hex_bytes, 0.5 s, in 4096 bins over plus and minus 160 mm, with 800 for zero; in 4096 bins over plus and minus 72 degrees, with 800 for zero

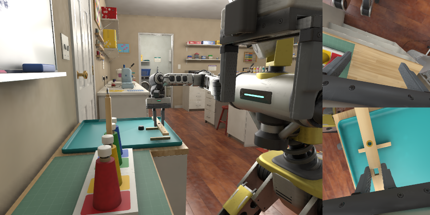R -10 243 915, 5 97 -23, -98 0 -19, 23. L 122 35 257, 0 100 0, 31 0 -95, 110. Base. Camera 304, 0 18 98, 100 0 0

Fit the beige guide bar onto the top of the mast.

D08A705D08007FD807FF8800800800800800800000800800800
